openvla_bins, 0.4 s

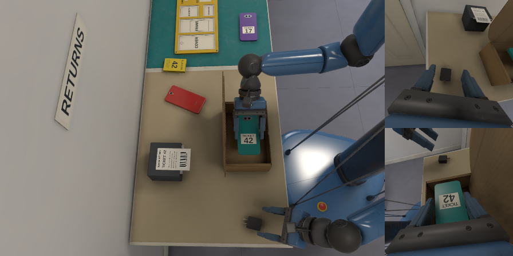R 185 22 982, 4 94 33, -100 1 8, 71. L 216 279 881, -65 9 75, 28 -90 35, 63. Base. Camera 1038, -8 -38 -92

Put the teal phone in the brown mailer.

128 128 128 128 128 128 167 130 132 136 128 126 125 171 128 128 128
